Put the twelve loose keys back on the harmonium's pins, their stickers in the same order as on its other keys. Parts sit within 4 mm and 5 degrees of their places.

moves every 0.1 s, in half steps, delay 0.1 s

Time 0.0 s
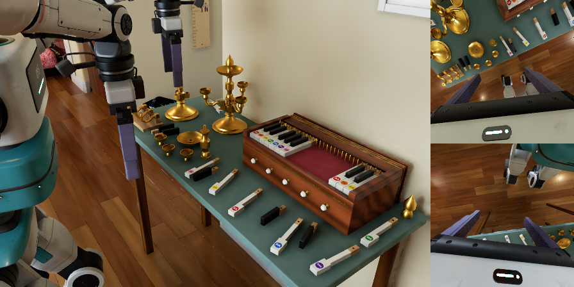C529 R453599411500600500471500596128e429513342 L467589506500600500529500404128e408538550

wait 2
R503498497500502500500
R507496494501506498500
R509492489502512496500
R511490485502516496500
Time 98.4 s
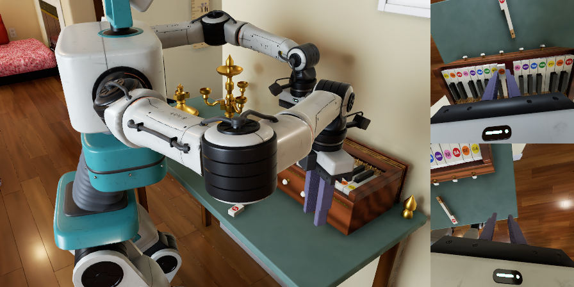C529 R549632401500600500528500404033e504558341 L557634472506600497444506583020e499559527

hold
hold
hold
L500500500500498500510
L500500500500498500507
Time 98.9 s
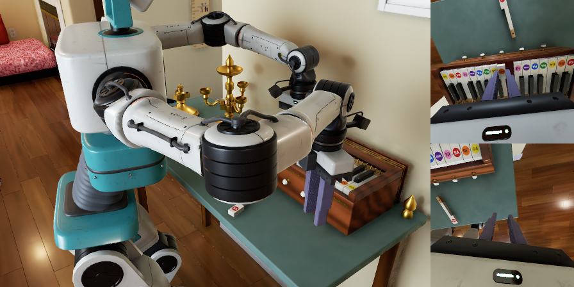C529 R549632401500600500528500404033e504558341 L557635472507600497444506583020e499559527

hold
hold
hold
hold
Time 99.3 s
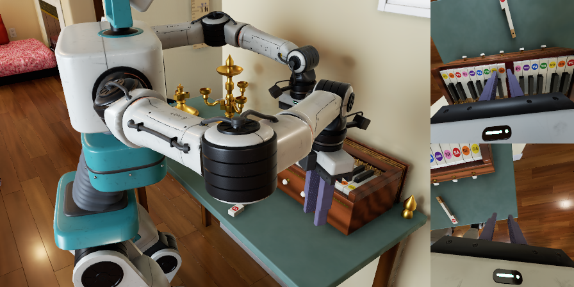C529 R549632401500600500528500404033e504558341 L557635472507600497443506582027e499559527

hold
hold
L500484500
L498468504500502500495
L488462512
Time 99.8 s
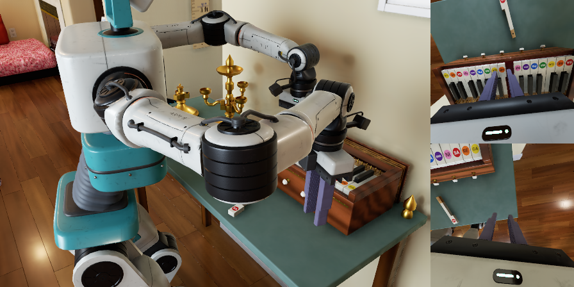C529 R549632401500600500528500404033e504558341 L557632472507600497444507582027e499559527

L475464522500506500500
L456468540500516500500
L440474557500526500500e472468584
L430480570502542501500
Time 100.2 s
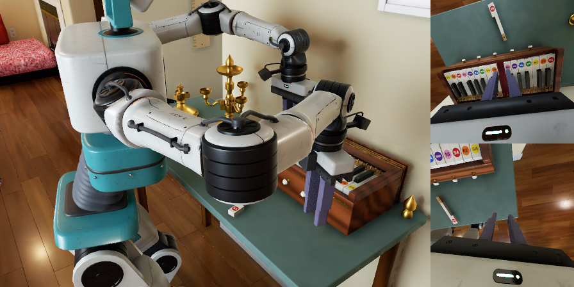C529 R549632401500600500528500404033e504558341 L548624481507600496454507588022e495551541

L426488575503556499500
L431494573503564499500
L437500569503568499500
L443504567503568499500
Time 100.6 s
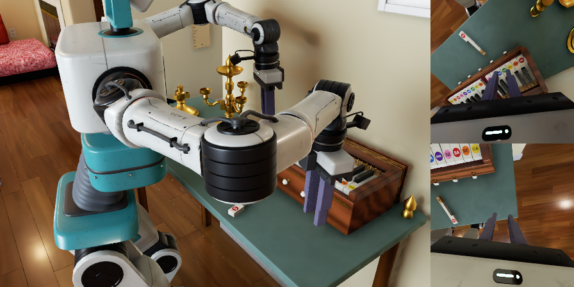C529 R549632401500600500528500404033e504558341 L533623496507600495498505600022e485550561

L443508565502568501500
L445510566500566500500
L447514566501566498500
L449516567501566498500
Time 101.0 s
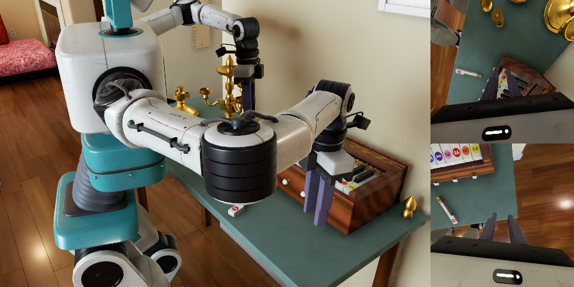C529 R549632401500600500528500404033e504558341 L521625511506600492547504588022e472554576

L449518567501568498500
L449520567501568498500e428518549
L448522565498566499500e427516542
L448524565498566499500
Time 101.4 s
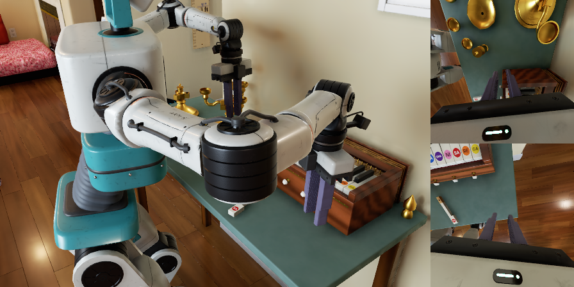C529 R549631401500600500528500404033e504558341 L511628524504599490581503559022e460558585

L446524564499568497500
L444522563499568497500
L443524560500566500500
L442524558500566500500
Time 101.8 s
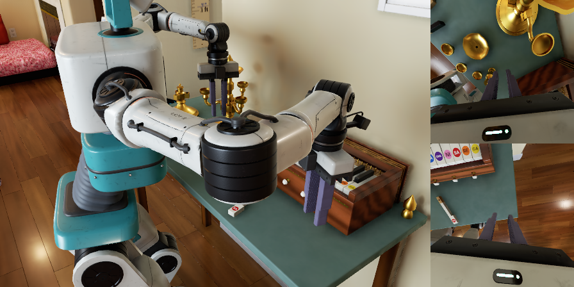C529 R549632401500600500528500404033e504558341 L497634539499599487600502506022e438564594

L437522555497568501500
L433520554497568501500
L430520550497568501500
L427518547497568501500
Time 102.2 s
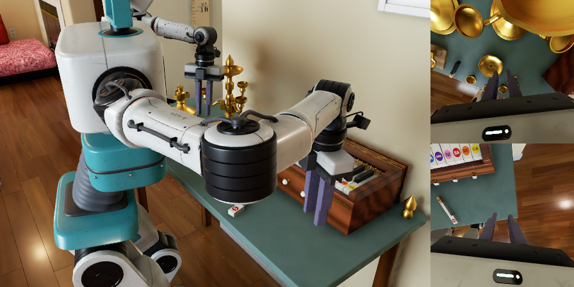C529 R549632401500600500528500404033e504558341 L482639551492599487590501456022e421567596

L424518545497568501500
L414518547499566502500
L407518547499562502500
L405518543499550502500
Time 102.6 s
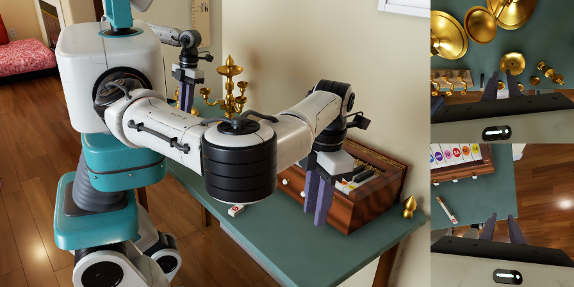C529 R549632401500600500528500404033e504558341 L463643562487599491558500418022e402569593

L410518537499536502500e403508462
Re498494499 L424518528499520502500e418510462
L446518520499510502500
L468524508
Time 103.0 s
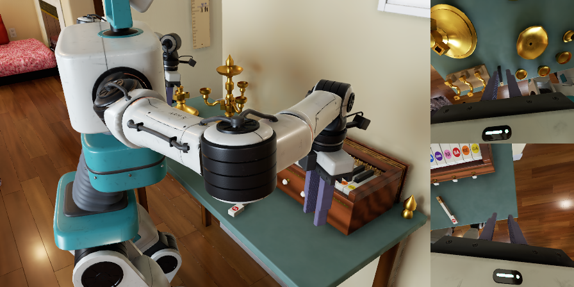C529 R549631401500600500528500404033e504558341 L448647568485599492543499410022e386570587

L487530501
L496520498
hold
hold
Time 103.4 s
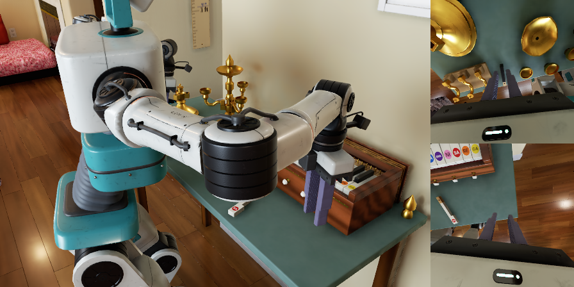C529 R549632401500600500528500404033e504558341 L445651568484598492542500409022e383570585

hold
L498508499
L495518498
L492528499
L492532499
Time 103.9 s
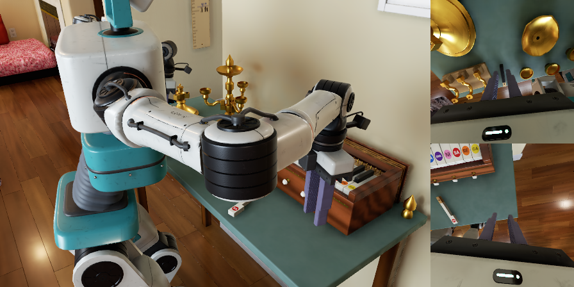C529 R549632401500600500528500404033e504558341 L444653568484598492542500409022e383569585

L493532497
L495526498500500500477
L498516499
L498510499
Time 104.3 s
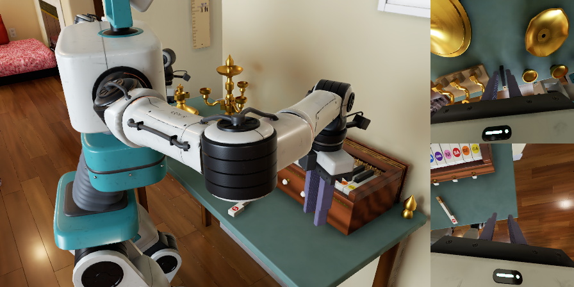C529 R549632401500600500528500404033e504558341 L443660567484598492542500409020e384569585

hold
hold
hold
hold
L502486501
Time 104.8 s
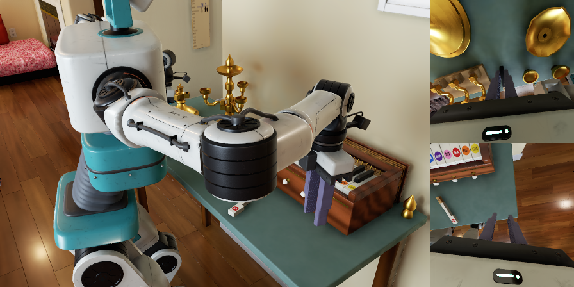C529 R549632401500600500528500404033e504558341 L443660567484598493542500409011e384569585

L508466501501498498500
L519446502500496500500e498508499
L528436501500490500500e511512505
L543434497500482500500
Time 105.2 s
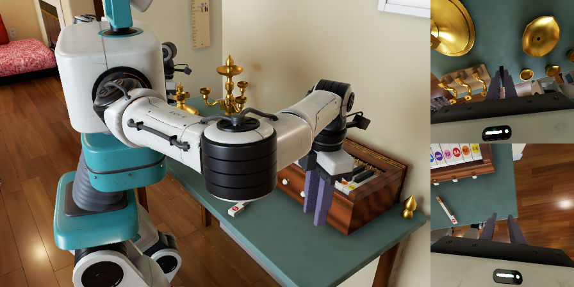C529 R549632401500600500528500404033e504558341 L447650568485599492545500411011e384570585

L558438493500474500500
L573446488499462502500
L584454482499450502500
L589464476500440500500
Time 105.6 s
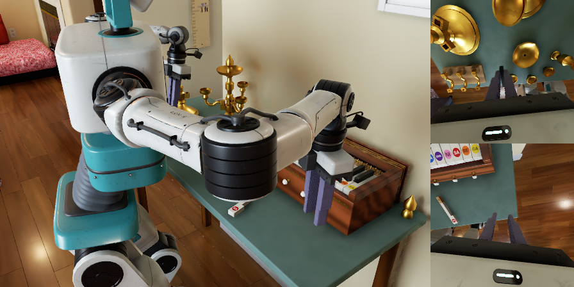C529 R549632401500600500528500404033e504558341 L462638565487598488568501427011e398569592

L589470471499434497500
L589474467499432497500
L588478462501432498500
L586480459501432498500
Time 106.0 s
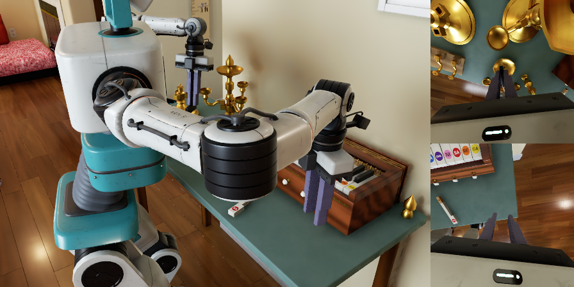C529 R549631401500600500528500404033e504558341 L479632559493598484593500464011e411567595

L585478456501432498500e569478502
L581476450499432497500e571478498
L577476444499432497500e573480493
L570478439500432500500
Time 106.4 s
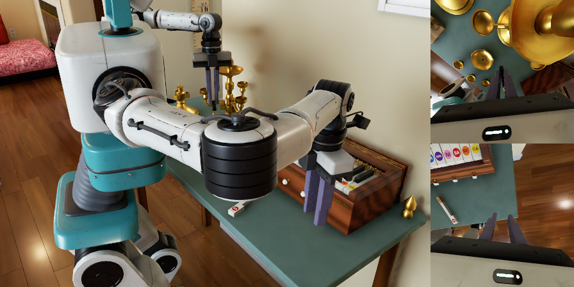C529 R549632401500600500528500404033e504557341 L497627548502599484599500514011e427563595

L567476437500430500500
L564476434499430497500
L561478431499432497500
L559480430501432498500
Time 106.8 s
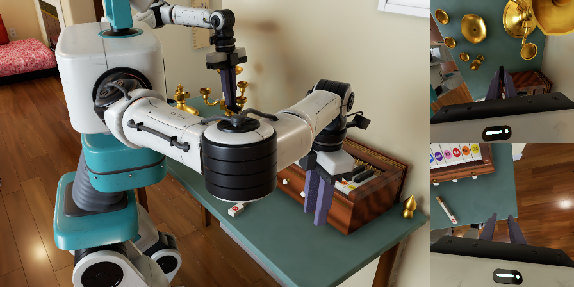C529 R549631401500600500528500404033e504558341 L514622532511599488575499567011e450557590

L557480429500430500500
L556484426498430499500e586466444
L556486426499432497500
L557490429501432498500
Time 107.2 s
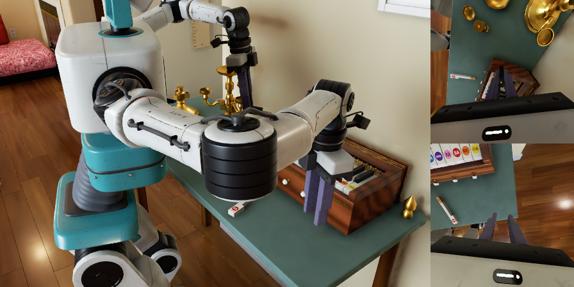C529 R549631401500600500528500404033e504557341 L526618516516599496531499595011e469550578

L558496432500432500500
L561500431498432499500
L563502431499432497500
L571508428501434498500
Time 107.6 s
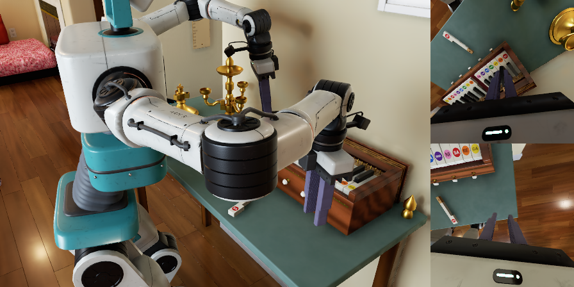C529 R549632401500600500528500404033e504557341 L538617502515599503486499599011e482547564

L577512423500440500500
L576516426498456499500
L570520435499472497500
L555522450500484496500
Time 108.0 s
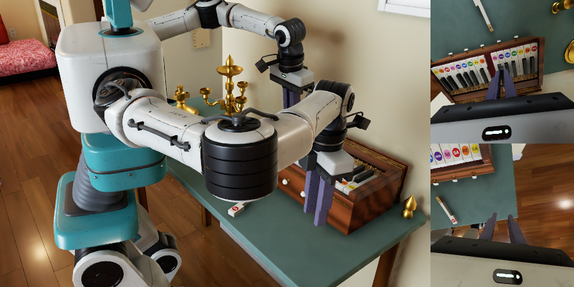C529 R549632401500600500528500404033e504557341 L556621485512599509447498585011e497551533

L539522465499492497500
L522520484
L509516495
L502516501
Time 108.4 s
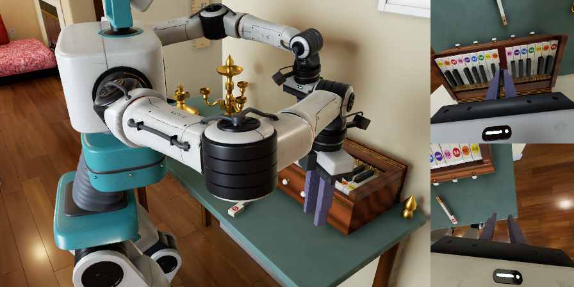C529 R549632401500600500528500404033e504557341 L561625480512599510444499583011e499554525

L499514502
L499508502
hold
hold
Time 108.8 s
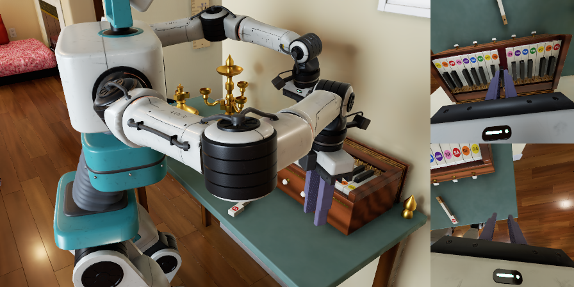C529 R549632401500600500528500404033e504557341 L561627480513599509444499583011e499555525

L502500501
L502502501500502500500
L500508500
L500514500
L500520500
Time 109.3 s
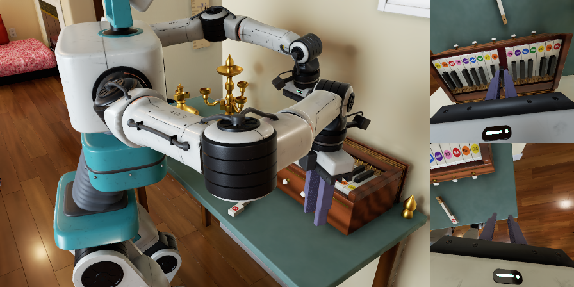C529 R549632401500600500528500404033e504557341 L562628480513599509445499584011e499556526

L500524500
L500522500
L500516500
L500510500
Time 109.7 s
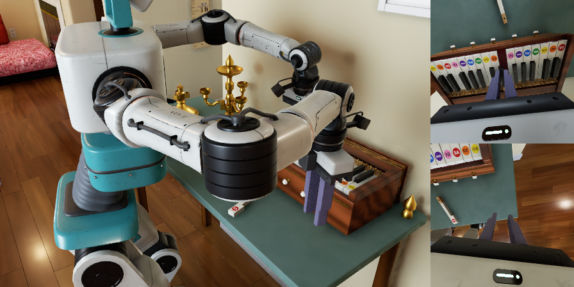C529 R549632401500600500528500404033e504557341 L562633480513599509445499584011e499558526

L500506500
L500504500500500500500
hold
hold
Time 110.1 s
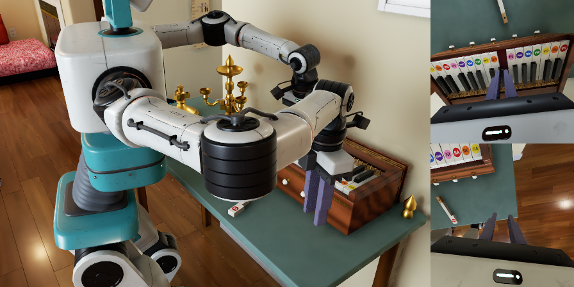C529 R549631401500600500528500404033e504557341 L562634480514599510445499583011e499559526

L500504500499500502510
L500504500499500502503
hold
hold
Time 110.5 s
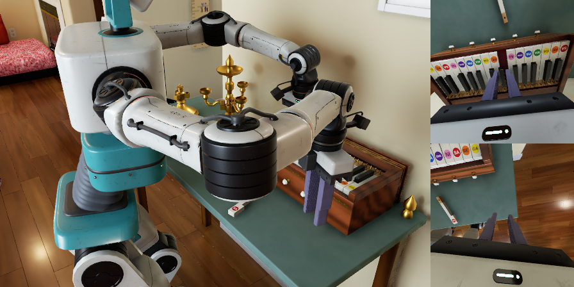C529 R549632401500600500528500404033e504558341 L562634480513599510445499583017e499559525

hold
hold
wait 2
R496494505 L499484502
R487490514 L497470503
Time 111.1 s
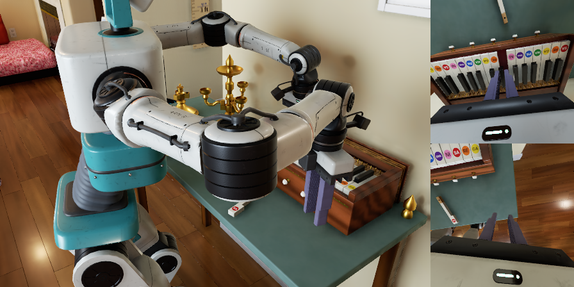C529 R549631401500600500528500404033e504557341 L562634480513599510445499583014e499558526

R471496536 L483466514
R456506555 L466470529499500502526
R444518574 L443470551498500504500
R437526584500496500500 L423468567495500507500e465464600
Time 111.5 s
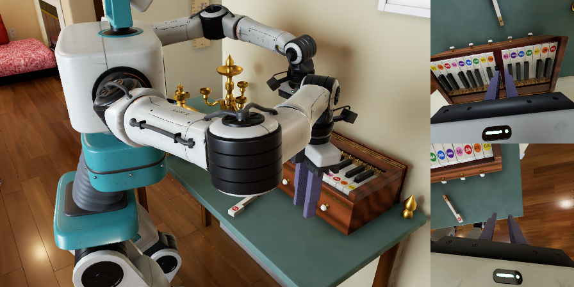C529 R541632411500600500528500404033e509556345 L556627484512599509445499583014e496553537

R433532589502482501500e550482557 L413472575494500508500
R432536590502466501500e554486565 L409478578493500510500
R433536589502454501500e558496578 L406480579493500512500
R433536584502448501500e555500585 L407478577493500510500
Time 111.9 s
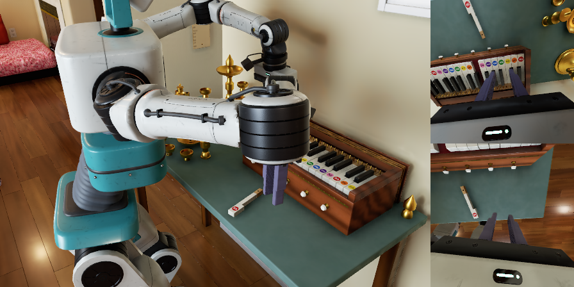C529 R528638428500600500541500409033e518553356 L540622499508600505445500584040e488548554

R436532577502454501500 L414478572495500511500
R443530567502464501500 L424480565496500509500
R459530548502480501500 L437482553497500507500
R475532528 L451488542
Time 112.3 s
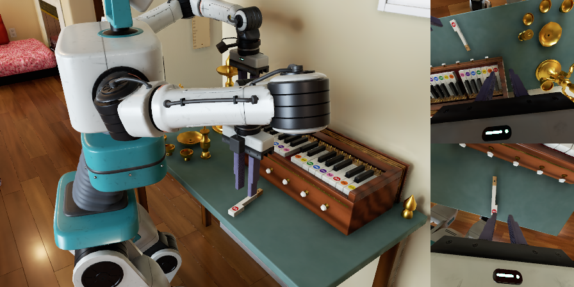C529 R515645445500600500569500428033e529554375 L521617514503600501445501584040e473547573

R488534512 L469498526
R497532503 L483506514501500503500
R502520501 L492506508
hold
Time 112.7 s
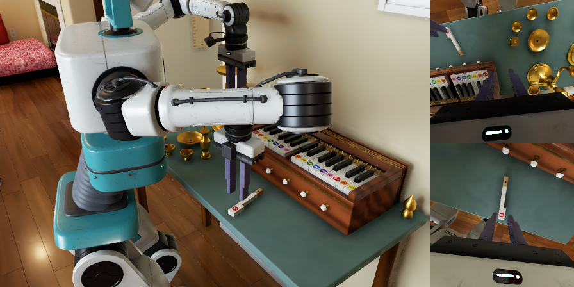C529 R511652449500600500571500430033e531558381 L513616521501600500445500584040e466548579

hold
hold
R500508500
R500520500
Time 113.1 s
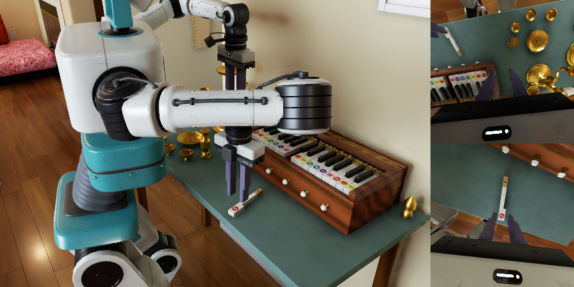C529 R511654449500600500571500430033e532559382 L513616521500600500445500584040e465548579

R499530502
R501532503
R500532500e503512512
R501528498500500500468
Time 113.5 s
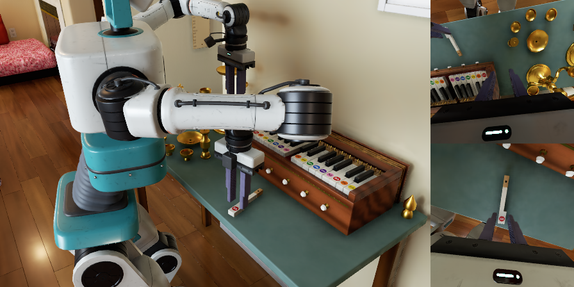C529 R511661449499600500571500430033e532563384 L513616521500600500445500584040e465548579

R500516500
R500508500
hold
hold
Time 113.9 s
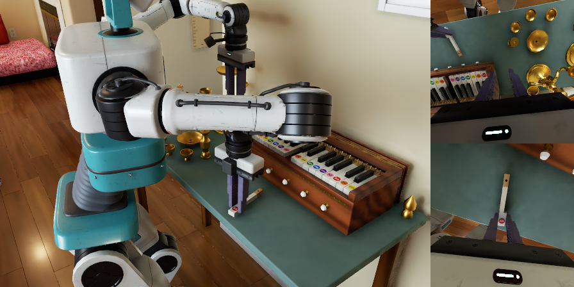C529 R511663449500600500571500430021e533564384 L513616521500600500445500584040e465548579

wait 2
R500486500
R502464501
R502438501
R503420503500502500500
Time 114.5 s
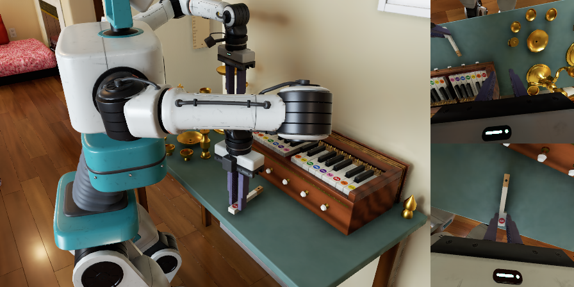C529 R511659449500600500571501430021e532562383 L513616521500600500445500584040e465548579

R508412506498504499500
R514412508497504501500
R519420512497506503500e491456500
R525428518498508504500e491460505
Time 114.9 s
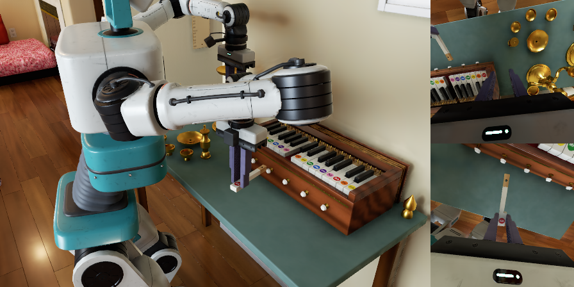C529 R513641450500600500570500428021e530552380 L513616521500600500445500584040e465548579

R536436527499508502500
R548444534497508501500
R564458543497510503500
R577470553499510502500
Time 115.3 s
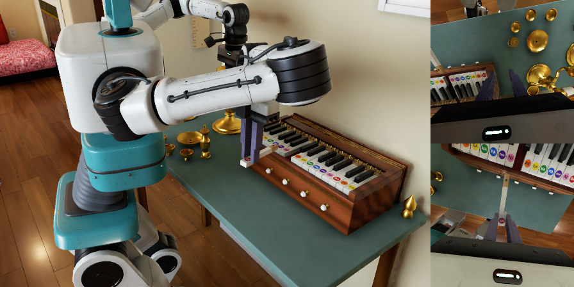C529 R521626456498600498565500424021e529545383 L513616521500600500445500584040e465548579

R585486559499510502500
R591496562497510501500
R587502555498510499500
R578506547501508498500
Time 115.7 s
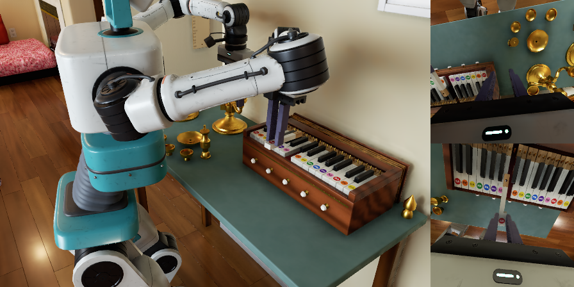C529 R539622468494600496559500419021e532546397 L513616521500600500445500584040e466548579

R559512535501504498500
R542516523
R523518512
R507516503
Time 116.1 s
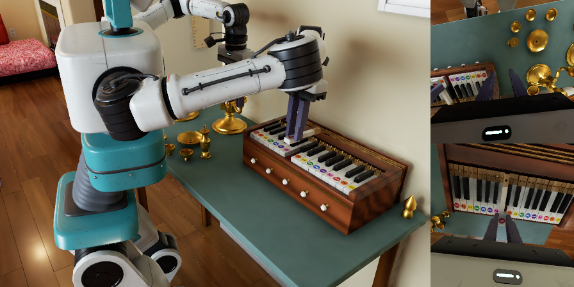C529 R552624476494600496556500417021e533550408 L513616521500600500445500584040e466548579

R503516499
R501514498
R500508500
hold
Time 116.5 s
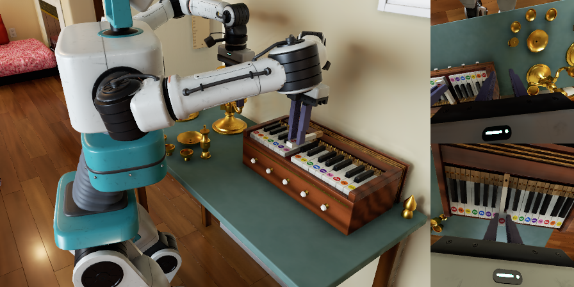C529 R553628477495600497556500417021e533552408 L513616521500600500445500584040e465548579

hold
R498502499e499494502
R498504499
R500508500
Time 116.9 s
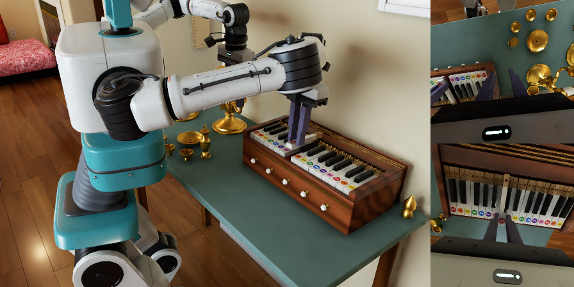C529 R553628477495600497556500417021e533551408 L513616521500600500445500584040e465548579

R500512500
R500518500
R500522500
R500522500
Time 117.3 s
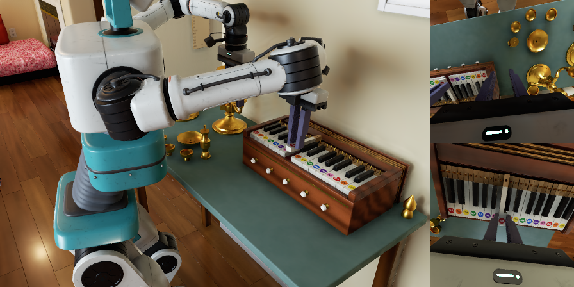C529 R553632477495600497556500417021e533553409 L513616521500600500445500584040e465548579

R500518500
R500512500
R500506500
hold
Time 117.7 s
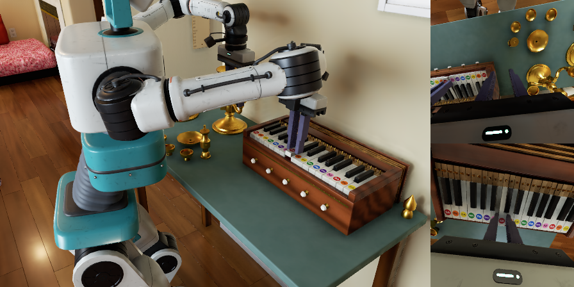C529 R553635477495600497556500417021e534554409 L513616521500600500445500584040e465548579

hold
R500500500500500500510
R500500500500500500507
hold
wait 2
